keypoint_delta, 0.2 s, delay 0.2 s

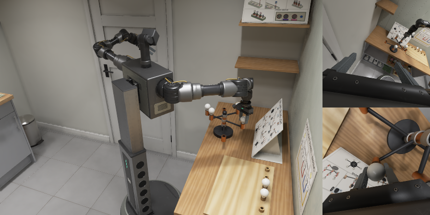R 529 1007 1511, 0 100 0, -49 0 87, 43. L -107 667 2105, 81 56 -19, -14 -13 -98, 110. Base. Camera 1186, -3 50 87, 100 5 0

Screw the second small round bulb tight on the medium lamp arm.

R499500500509499485492499515 L499500500 B500500500
